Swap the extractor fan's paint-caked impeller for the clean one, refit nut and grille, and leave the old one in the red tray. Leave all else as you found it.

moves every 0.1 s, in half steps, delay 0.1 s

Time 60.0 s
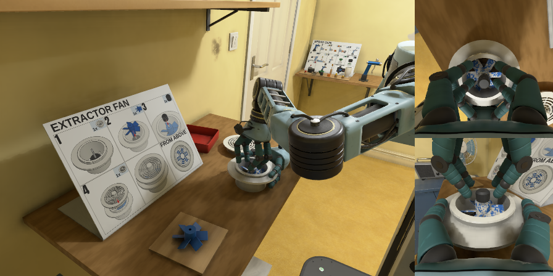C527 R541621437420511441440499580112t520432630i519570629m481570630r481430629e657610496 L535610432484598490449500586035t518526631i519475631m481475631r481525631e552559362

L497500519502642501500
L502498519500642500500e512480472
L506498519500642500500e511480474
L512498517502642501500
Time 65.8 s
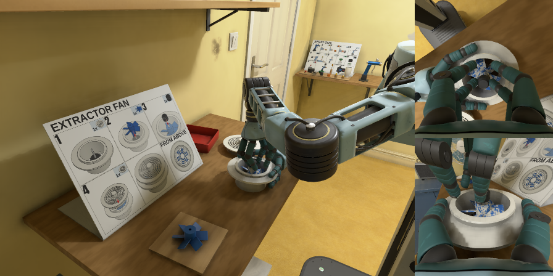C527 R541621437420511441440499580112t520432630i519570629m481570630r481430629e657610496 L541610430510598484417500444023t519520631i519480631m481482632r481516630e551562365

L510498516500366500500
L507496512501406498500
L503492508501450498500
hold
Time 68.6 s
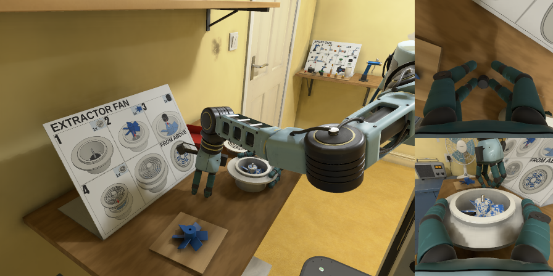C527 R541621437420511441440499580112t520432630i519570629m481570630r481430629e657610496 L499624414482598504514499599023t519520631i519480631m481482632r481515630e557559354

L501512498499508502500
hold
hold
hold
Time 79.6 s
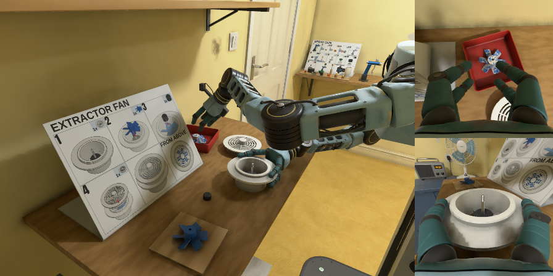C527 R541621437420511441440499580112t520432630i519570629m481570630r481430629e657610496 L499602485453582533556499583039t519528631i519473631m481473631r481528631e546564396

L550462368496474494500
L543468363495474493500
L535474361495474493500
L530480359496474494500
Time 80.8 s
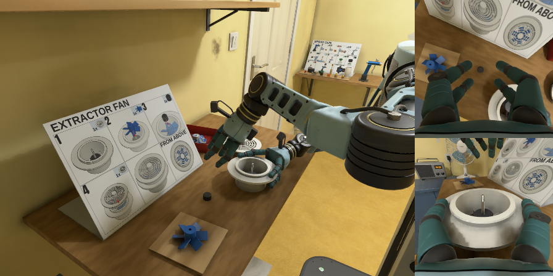C527 R541621437420511441440499580112t520432630i519571629m481570630r481430629e657610496 L508595412448585507513499599039t519528631i519473631m481473631r481528631e566547340

L461534367499472502500
L457538371498474504500
L454542381498476504500
L452544394498478504500
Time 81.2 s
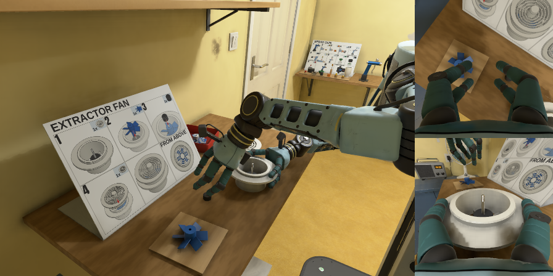C527 R541621437420511441440499580112t520432630i519571629m481570630r481430629e657610496 L500601388446584499497500600039t519528631i519473631m481473631r481528631e577539332

L456544413498480504500
L464544433498484504500
L476534454498488504500
L487520476
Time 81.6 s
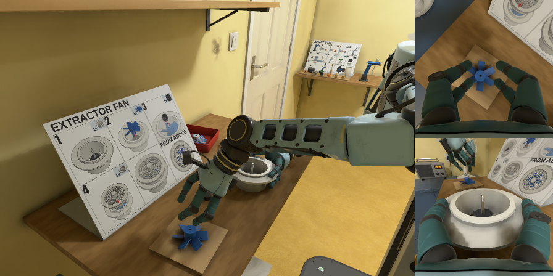C527 R541621437420511441440499580112t520432630i519571629m481570630r481430629e657610496 L493609373446583492486500599039t519528631i519473631m481473631r481528631e578538332

hold
hold
L501500503
hold
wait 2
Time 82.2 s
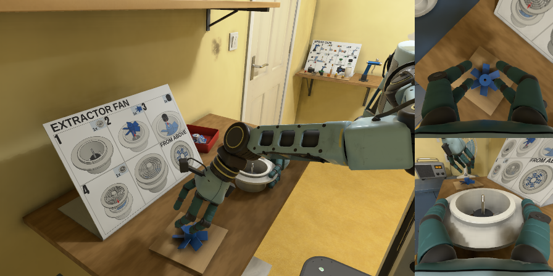C527 R541621437420511441440499580112t520432630i519571629m481570630r481430629e657610496 L492611371445583491484500599039t519528631i519473631m481473631r481528631e578538332

L498520504
L495540506
L495548506
L497542505
L501526503
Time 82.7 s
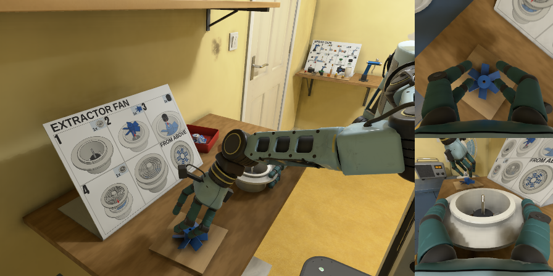C527 R541621437420511441440499580112t520432630i519571629m481570630r481430629e657610496 L491616372445583491484500599039t519528631i519473631m481473631r481528631e576541333

L502512501
hold
hold
L502500501
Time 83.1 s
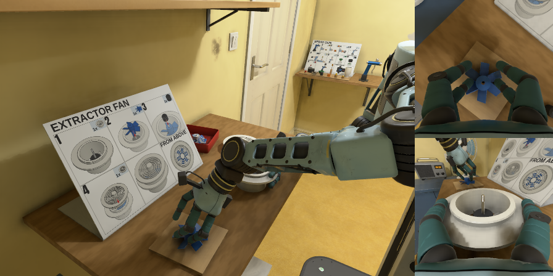C527 R541621437420511441440499580112t520432630i519571629m481570630r481430629e657610496 L491620372445583491484500599039t519528631i519473631m481473631r481528631e575542333

hold
Lt500495500i500505500m500511500r500489500
hold
Lm500509500
hold
Lm500508498r500493499
Lm500511497r500490498
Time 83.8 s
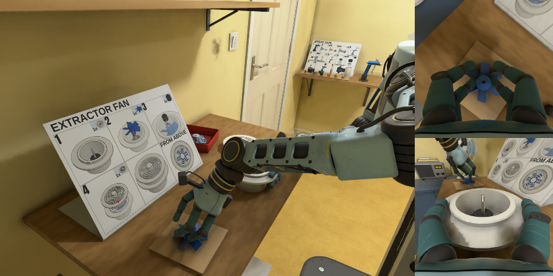C527 R541621437420511441440499580112t520432630i519571629m481570630r481430629e657610496 L491619372445583491484500599029t519523631i519477631m481480632r481519632e575542333

Lm500514496r500488497
Lm500516495r500486496
Lm500519493r500484495
Lm500519493r500483494
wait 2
L499472502501504498500
L502444505499510497500
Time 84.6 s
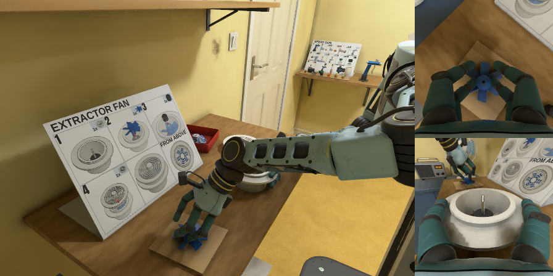C527 R541621437420511441440499580112t520432630i519571629m481570630r481430629e657610496 L491619372445583491484500599029t519523631i519477631m481481632r481519632e575542333

L516416521499526493500
L532408543497542487500
L553416573497556483500
L568432596497562483500e514490494
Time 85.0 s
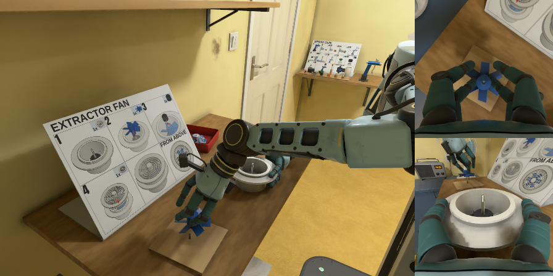C527 R541621437420511441440499580112t520432630i519571629m481570630r481430629e657610496 L493608375447585497497502600029t519523631i519477631m481481632r481519632e578537331

L579452611500566487500e508498497
L583466617501568489500
L586478619504570493500
L585484620505570494500
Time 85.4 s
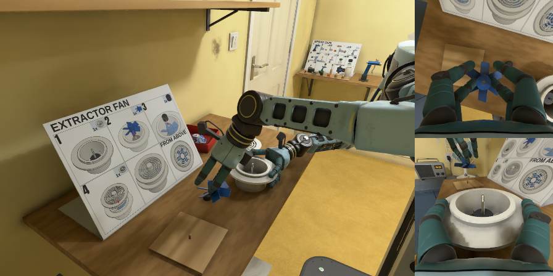C527 R541621437420511441440499580112t520432630i519571629m481570630r481430629e657610496 L508598396458589516539502592029t519523631i519477631m481481632r481519632e580536331

L587490621508570497500
L587494621509570500500
L584500615512566504500
L580506609511562505500
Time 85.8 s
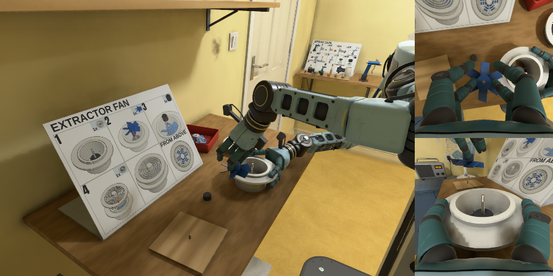C527 R541621437420511441440499580112t520432630i519571629m481570630r481430629e657610496 L521596414467589532569499572029t519523631i519477631m481481632r481519632e578538332

L570512597512554508500
L559518583512546508500
L545524562510538507500
L532528543508528506500
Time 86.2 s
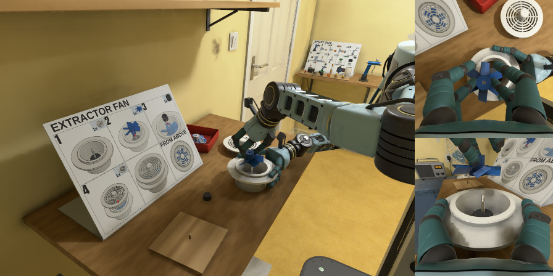C527 R541621437420511441440499580112t520432630i519571629m481570630r481430629e657610496 L533598431477585547589499546029t519523631i519477631m481481632r481519632e572543335

L518522522505518503500
L508512511504508502500
hold
hold
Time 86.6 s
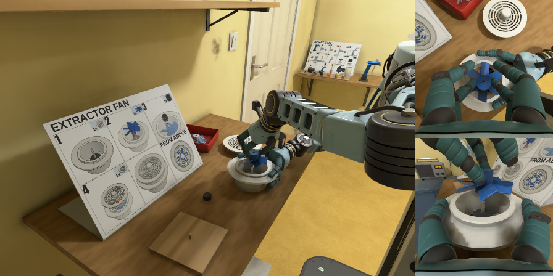C527 R541621437420511441440499580112t520432630i519571629m481570630r481430629e657610496 L537602437481583552594500534029t519523631i519477631m481481632r481519632e570545336

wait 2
L503500499
hold
L501504498
L501508498
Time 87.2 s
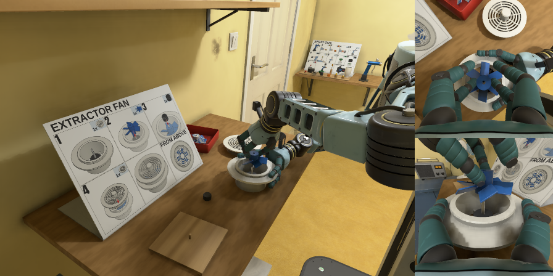C527 R541621437420511441440499580112t520432630i519571629m481570630r481430629e657610496 L537602437481583553594500534029t519523631i519477631m481481632r481519632e571545336

L500512500
L502514501
L502514501
L502514501
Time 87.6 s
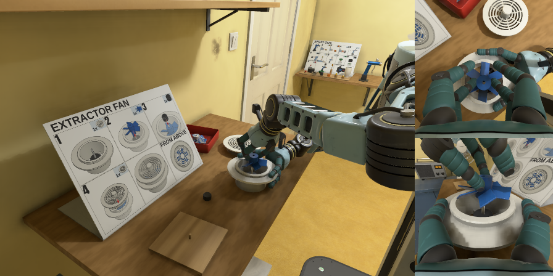C527 R541621437420511441440499580112t520432630i519571629m481570630r481430629e657610496 L537604437481583553594500534029t519523631i519477631m481481632r481519632e571545336

L502512501
L502512501
L502512501
L502514501
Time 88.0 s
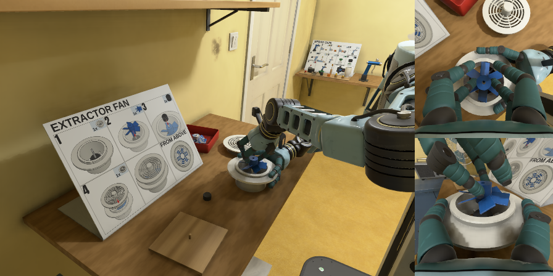C527 R541621437420511441440499580112t520432630i519571629m481570630r481430629e657610496 L537606437481583553594500534029t519523631i519477631m481481632r481519632e570546337

L502514501
L502514501
L502514501
L502512501
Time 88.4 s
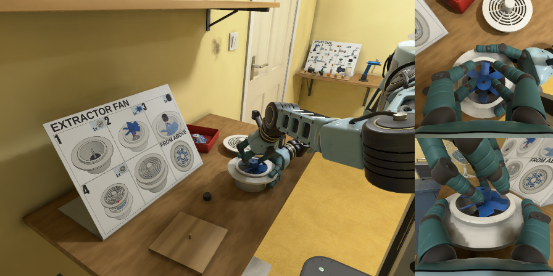C527 R541621437420511441440499580112t520432630i519571629m481570630r481430629e657610496 L537609437481583553594500534029t519523631i519477631m481481632r481519632e570547337

L501512503
L501512503
L502514501
L502514501
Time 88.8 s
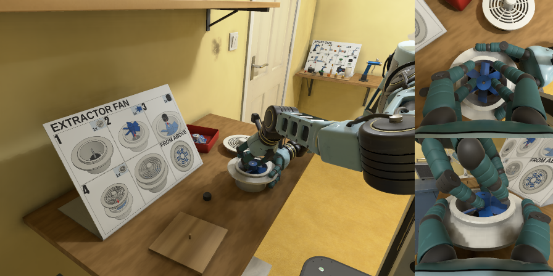C527 R541621437420511441440499580112t520432630i519571629m481570630r481430629e657610496 L537611437481583553594500534029t519523631i519477631m481481632r481519632e570547337

L502514501
L502512501
L502508501
hold
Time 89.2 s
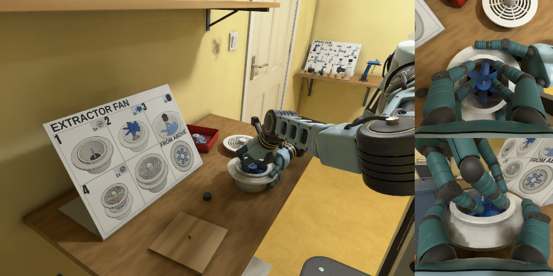C527 R541621437420511441440499580112t520432630i519571629m481570630r481430629e657610496 L537614437481583553594500534029t519523631i519477631m481481632r481519632e569548337

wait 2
Lm500501500r500499500
Lm500501500r500501500
Lt500502500i500498500m500498500r500502500
Lt500503500i500497500m500497500r500503500
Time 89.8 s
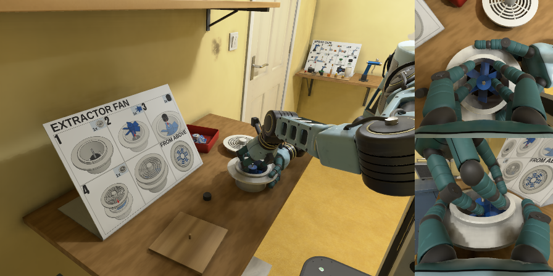C527 R541621437420511441440499580112t520432630i519571629m481570630r481430629e657610496 L537614437481583553594500534029t519523631i519477631m481480632r481520632e569548338

Lt500502500i500498500
Lm500497499r500503499
Lm500496499r500504499
Lm500497499r500503499
Lr500501499
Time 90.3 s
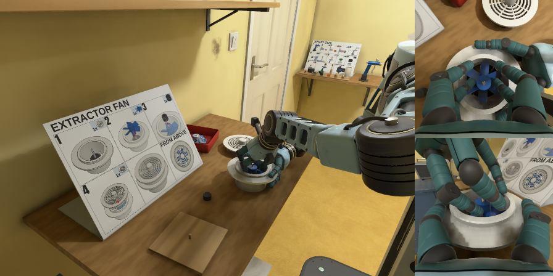C527 R541621437420511441440499580112t520432630i519571629m481570630r481430629e657610496 L537614437481583553594500534034t519525631i519475631m481476632r481524632e569548338

hold
L500492500
L500480500
L501462494498492495500m500501500
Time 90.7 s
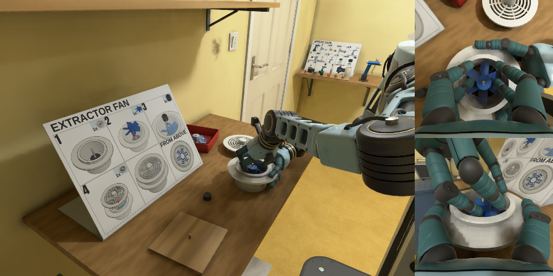C527 R541621437420511441440499580112t520432630i519571629m481570630r481430629e657610496 L537613437481583553594500534034t519525631i519475631m481474631r481525631e569548337

L502444479494476486500
L492438454490452475500
L476444421485428463500
L450462408481408457500
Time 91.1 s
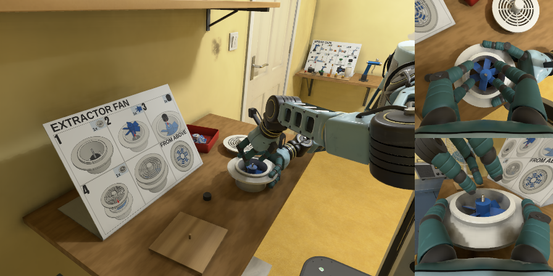C527 R541621437420511441440499580112t520432630i519571629m481570630r481430629e657610496 L536604431480587546586493550034t519525631i519475631m481475631r481525631e571544336

L416486412478396458500
L389510432477388464500
L374534453477386471500e428558560
L378552471477388480500e425568575
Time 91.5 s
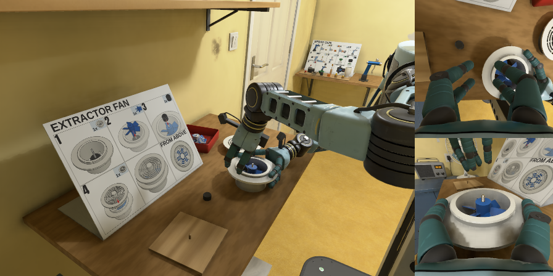C527 R541621437420511441440499580112t520432630i519571629m481570630r481430629e657610496 L521603416481595523538485591034t519525631i519475631m481475631r481525631e571544336

L393562483477396488500e431564582
L415568487479408497500e445554575
L438566490482422500500
L462554492487444503500
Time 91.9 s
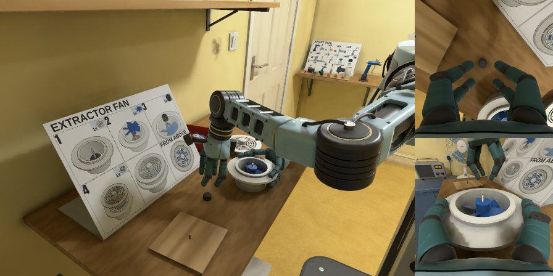C527 R541621437420511441440499580112t520432630i519570629m481570630r481430629e657610496 L502615412483599498474497596034t519525631i519475631m481475631r481525631e557557352

L482532496491468505500
hold
hold
hold
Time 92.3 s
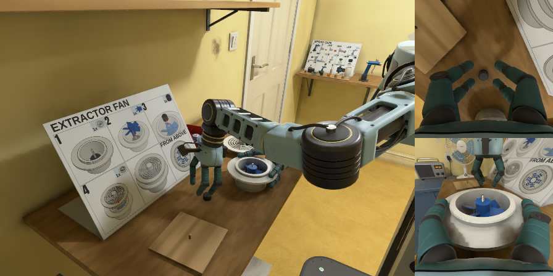C527 R541621437420511441440499580112t520432630i519570629m481570630r481430629e657610496 L500619411483598492461500592034t519525631i519475631m481475631r481525631e556559355

hold
L498518499
L498534499
L498542499
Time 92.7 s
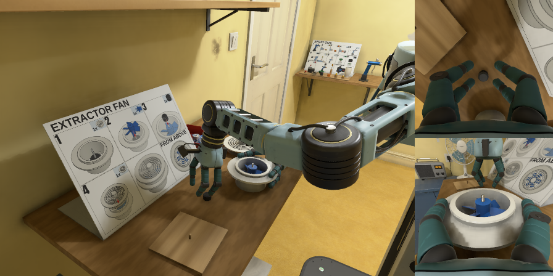C527 R541621437420511441440499580112t520432630i519570629m481570630r481430629e657610496 L499621411482598492461500592034t519525631i519475631m481475631r481525631e555560355

L500536500
L503524499
hold
L502502501
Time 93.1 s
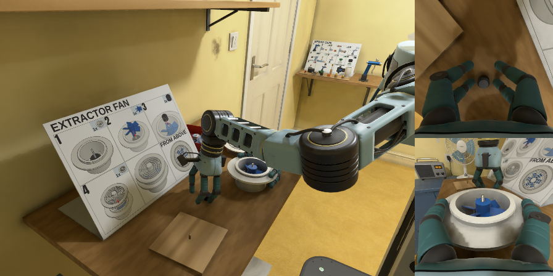C527 R541621437420511441440499580112t520432630i519570629m481570630r481430629e657610496 L499626411482598492461500592034t519525631i519475631m481475631r481525631e556561356

hold
hold
Lt500494500i500505500m500511500r500489500
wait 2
Lm500506499r500493500
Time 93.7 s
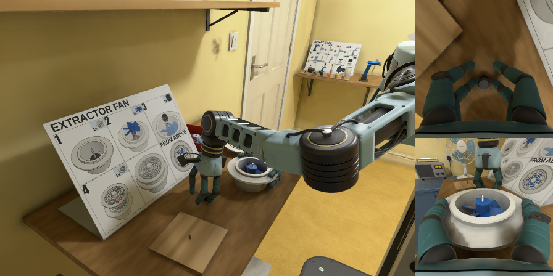C527 R541621437420511441440499580112t520432630i519570629m481570630r481430629e657610496 L499626411482598492461500592027t519521631i519478631m481482631r481519631e556561356

Lm500510498r500489499
Lm500513497r500486498
Lm500516496r500484496
Lm500518494r500481493
Lm500520492r500482493
hold
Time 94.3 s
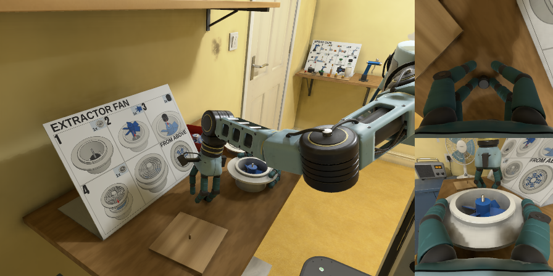C527 R541621437420511441440499580112t520432630i519571629m481570630r481430629e657610496 L499626411482598492461500592023t519519631i519480631m481483633r481517633e556561356

hold
L502476501503486499500
L504448502505468498500
L512420508511436496500
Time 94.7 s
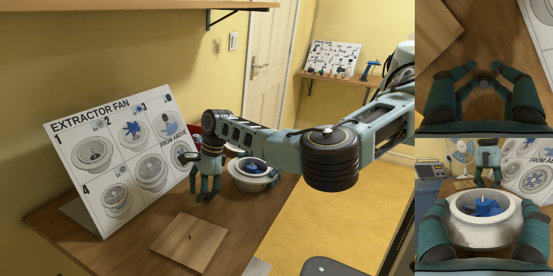C527 R541621437420511441440499580112t520432630i519570629m481570630r481430629e657610496 L499624411483598492457499590023t519519631i519480631m481483633r481517633e556561356

L524408514514406494500
L544412524513384491500
L562424533512376488500
L579442539510372489500
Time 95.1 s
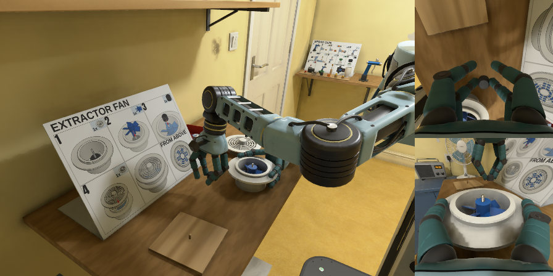C527 R541621437420511441440499580112t520432630i519571629m481570630r481430629e657610496 L504609414490599493416495553023t519519631i519480631m481483633r481517633e555558356

L588456543506372487500
L592470548502372487500
L596480550498372486500
L596490550495372487500
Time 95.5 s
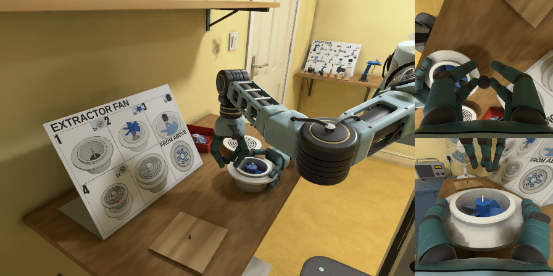C527 R541621437420511441440499580112t520432630i519571629m481570630r481430629e657610496 L522602422503600494404501471023t519519631i519480631m481483633r481517633e554559358

L596498550493374488500
L591506547490382488500e493510519
L582514541488394488500e491500518
L561524530488410488500
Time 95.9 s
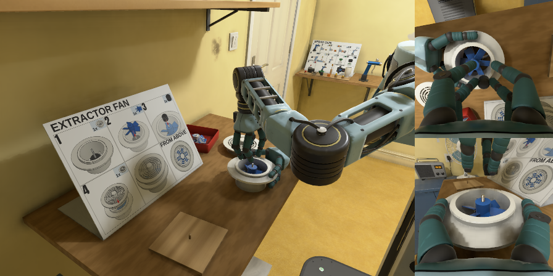C527 R541621437420511441440499580112t520432630i519571629m481570630r481430629e657610496 L536602430511599495441503419023t519519631i519480631m481483633r481517633e553561361

L541530520491430491500
L522526511495456493500
L511514505
hold
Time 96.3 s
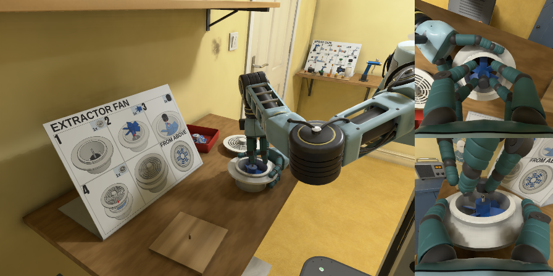C527 R541621437420511441440499580112t520432630i519571629m481570630r481430629e657610496 L542607433518598495476500403023t519519631i519480631m481483633r481517633e552562362

hold
L502500501500500500500
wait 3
L503502499
L503506499
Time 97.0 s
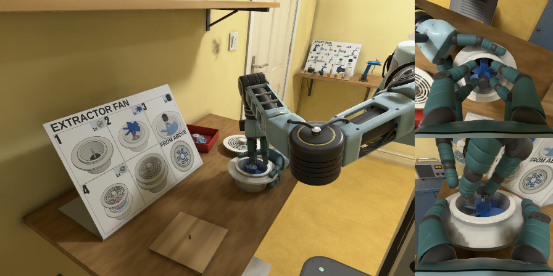C527 R541621437420511441440499580112t520432630i519571629m481570630r481430629e657610496 L543607433519598496477500403023t519519631i519480631m481483633r481517633e552563363

L500510500
L500512500
L502514501
L502514501
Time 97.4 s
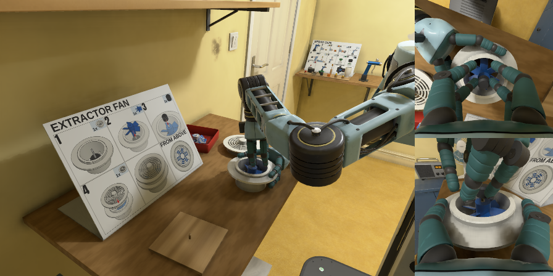C527 R541621437420511441440499580112t520432630i519571629m481570630r481430629e657610496 L543609433519598496477500403023t519519631i519480631m481483633r481517633e553563362

L502512501
hold
hold
L497502496500546500500
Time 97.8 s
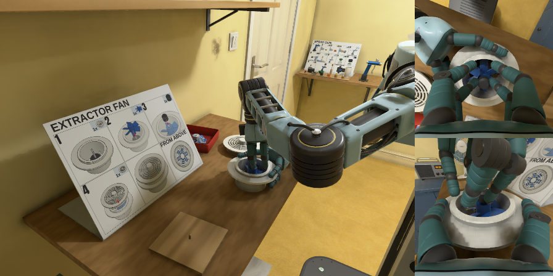C527 R541621437420511441440499580112t520432630i519571629m481570630r481430629e657610496 L543610433519598496477500403023t519519631i519480631m481483632r481517633e553563362

L495502493500594500500
L490502488500628500500
L487502489500640500500
L484502492500642500500m500503498r500495497
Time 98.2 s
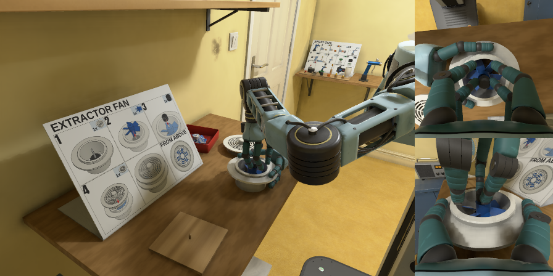C527 R541621437420511441440499580112t520432630i519571629m481570630r481430629e657610496 L542610431514598487431500427023t519519631i519480631m481484632r481518633e552563364

L482502496500642500500m500505497r500494496
L482502500500642500500m500508496r500493496
L482500505500644500500m500511495r500489495
L482500509499644502500m500514494r500485494
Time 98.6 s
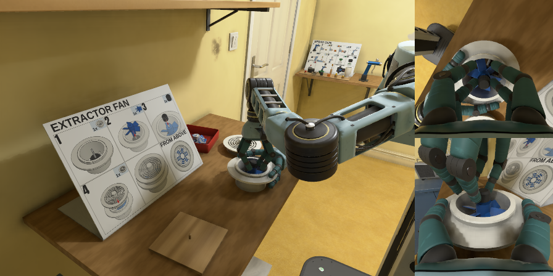C527 R541621437420511441440499580112t520432630i519571629m481570630r481430629e657610496 L538611429500598481400500503023t519519631i519480631m481483631r481519632e551562365

L485500513499642502500m500516494r500481493
L488498516500642500500
L491498518500642500500
L495498520502644501500m500504500r500495500e510478471
